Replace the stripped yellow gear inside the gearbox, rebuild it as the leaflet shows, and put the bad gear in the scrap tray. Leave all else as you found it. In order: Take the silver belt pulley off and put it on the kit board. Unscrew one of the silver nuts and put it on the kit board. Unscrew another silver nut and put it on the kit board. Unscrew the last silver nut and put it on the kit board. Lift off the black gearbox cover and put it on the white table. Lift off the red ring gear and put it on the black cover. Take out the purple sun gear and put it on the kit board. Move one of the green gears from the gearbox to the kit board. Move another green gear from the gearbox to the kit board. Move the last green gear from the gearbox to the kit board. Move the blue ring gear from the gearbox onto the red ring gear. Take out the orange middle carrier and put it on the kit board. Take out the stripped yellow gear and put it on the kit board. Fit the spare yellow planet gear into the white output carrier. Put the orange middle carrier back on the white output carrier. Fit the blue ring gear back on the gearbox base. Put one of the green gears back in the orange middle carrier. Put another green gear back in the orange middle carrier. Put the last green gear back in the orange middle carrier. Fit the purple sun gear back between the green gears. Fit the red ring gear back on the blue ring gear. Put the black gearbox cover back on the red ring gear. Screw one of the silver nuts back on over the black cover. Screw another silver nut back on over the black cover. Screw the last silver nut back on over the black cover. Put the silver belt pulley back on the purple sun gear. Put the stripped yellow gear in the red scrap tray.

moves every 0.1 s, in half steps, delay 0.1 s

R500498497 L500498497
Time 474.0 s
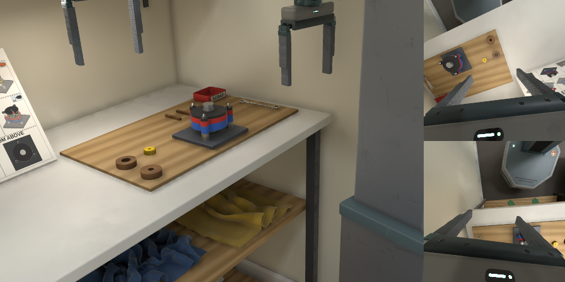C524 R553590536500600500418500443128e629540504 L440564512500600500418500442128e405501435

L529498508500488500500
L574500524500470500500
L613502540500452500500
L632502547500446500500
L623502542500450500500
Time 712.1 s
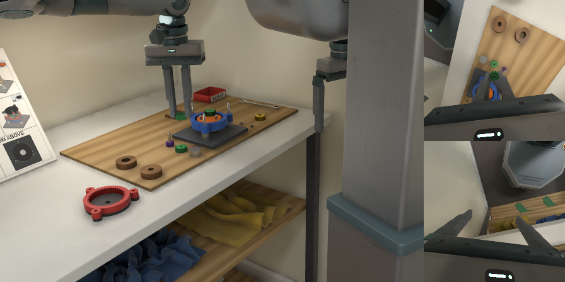C524 R574621535500600500410500456128e645571491 L476602523500600499404500529024e414518468

L548490564503622500500e561474561
L539502551503600500500e552482548
L524524532503562500500
L512548513
L501546501
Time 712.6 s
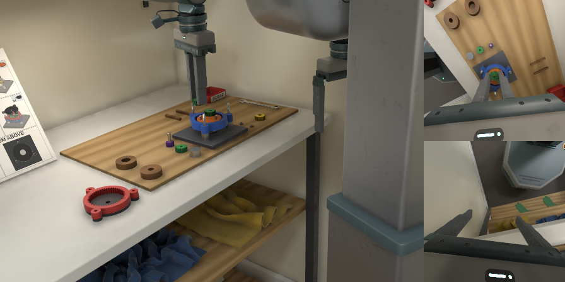C524 R574621535500600500410500456128e645571491 L486600536500600499457500590024e426512480

hold
L499506499
L500500497
L500500497500502500500
L500498497
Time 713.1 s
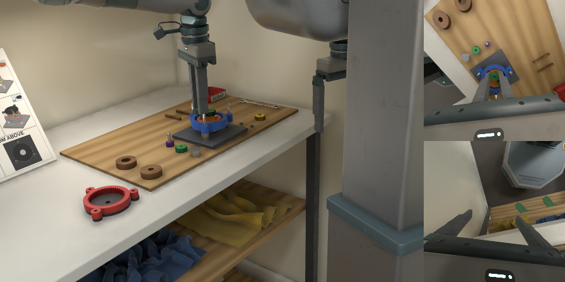C524 R574621535500600500410500456128e645571491 L486607537500600500460500592024e427516480

hold
hold
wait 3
L497502497500498500500
L496506496500496500500
L496510496
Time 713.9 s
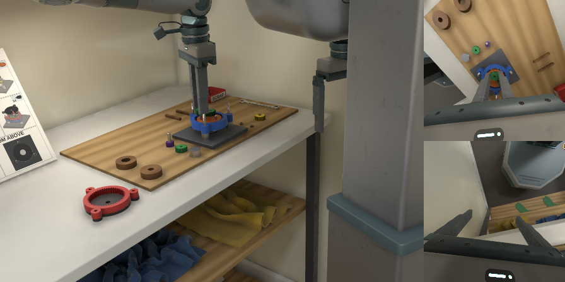C524 R574621535500600500410500456128e645571491 L486607537500600500460500592024e427516480

L497512497
L499512499
L500512497
L500512497
L500510497
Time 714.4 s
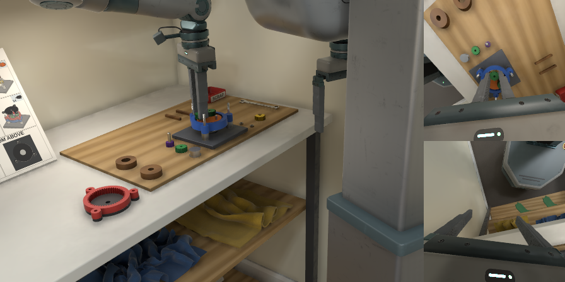C524 R574621535500600500410500456128e645571491 L486610537500600499459500591024e428518480

hold
hold
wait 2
L499500499500500500514
L499500499500500500513
hold
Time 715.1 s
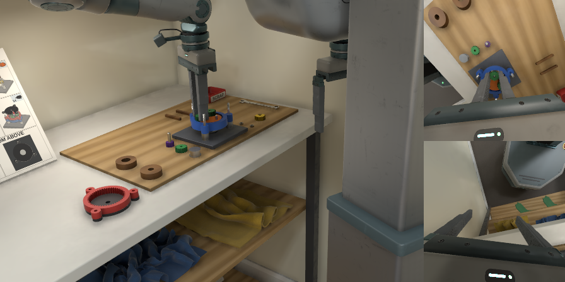C524 R574621535500600500410500456128e645571491 L486611537500600500459500591038e428519480

hold
L499490496
L499454496
L500418497
L499420499
L497452494500492500500
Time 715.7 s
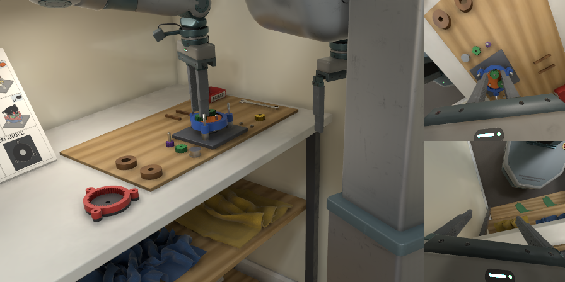C524 R574621535500600500410500456128e645571491 L486605537500600500459500591037e427516480

L489484483500458500500e486494491
L483498470500418500500e477510478
L475502458500384500500e467518467
L471502451500370500500e464528460
L470502452500364500500e462526459
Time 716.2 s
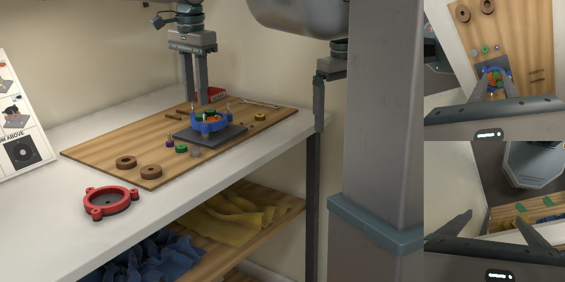C524 R574621535500600500410500456128e645571491 L484600533500600500429500570037e422514477

L468504450499364499500
L470512452499364499500
L471526451500364500500
L471552451500362500500
L472570452500370500500e487568444
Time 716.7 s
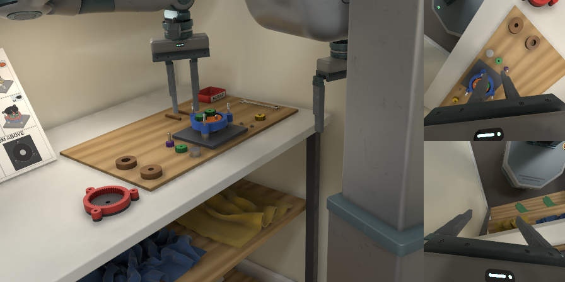C524 R574621535500600500410500456128e645571491 L477602523500600500402500479037e415521467

L479560465500404500500
L487538480500446500500
L496534493
L500542497
L502538496
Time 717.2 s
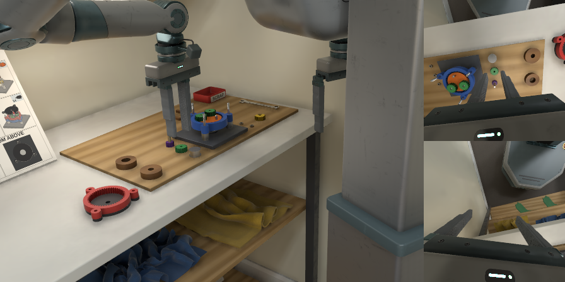C524 R574621535500600500410500456128e645571491 L473613517500600500434500425037e413531459

L500520497
hold
hold
hold
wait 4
L501510499
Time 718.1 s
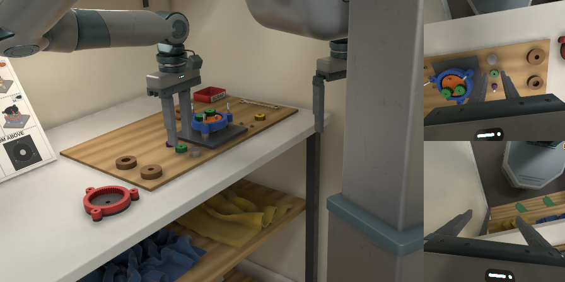C524 R574621535500600500410500456128e645571491 L473618517500600500434500425037e414534458

L501522499
L501528499
L500524497
L499514499
hold
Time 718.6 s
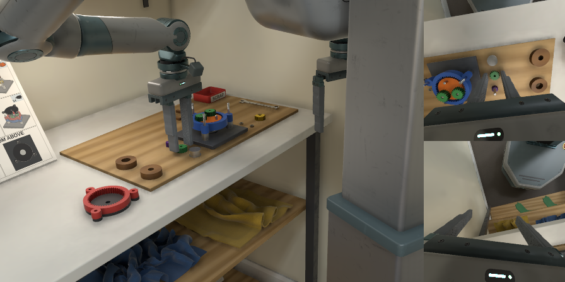C524 R574621535500600500410500456128e645571491 L474622517500600500434500425037e415536458

hold
hold
L500500497500500500481
hold
hold
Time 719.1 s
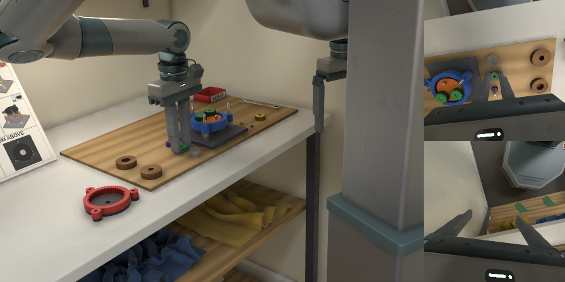C524 R574621535500600500410500456128e645571491 L474623517500600500434500425025e415536458

hold
hold
L500498497500500500504
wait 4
L499458499
L499416499e481458512
L500382500e474438516
L501378499
L501406499
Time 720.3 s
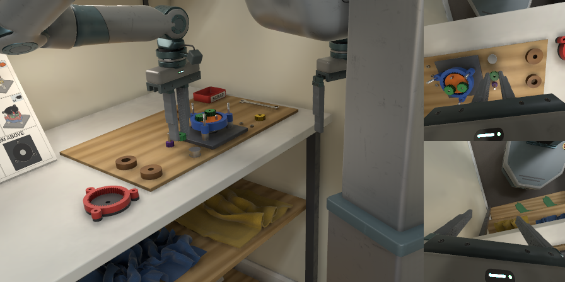C524 R574621535500600500410500456128e645571491 L474612517500600500434500425025e413531459

L504440502
L531472525500496500500
L566488554500490500500
L597496579500486500500
L608498588501486501500e605506591
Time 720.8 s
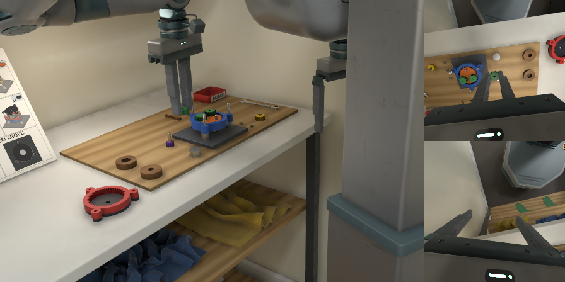C524 R574621535500600500410500456128e645571491 L478599521501600500435500424025e414525465

L593502575501488501500
L566510554503492500500
L534530528
L514546512
L503540500
